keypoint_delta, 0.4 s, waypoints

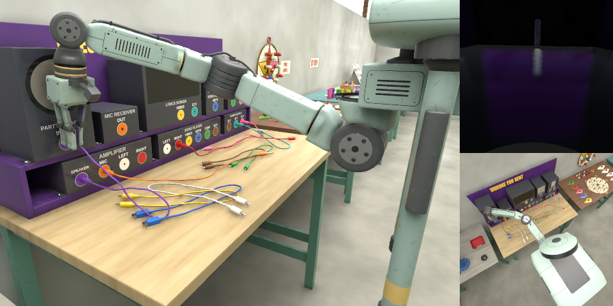R -370 196 714, -14 99 8, 51 1 86, 13. Base. Camera 369, 0 31 95, 100 -1 0

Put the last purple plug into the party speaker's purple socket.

R500499499489500481515499524 B500500500
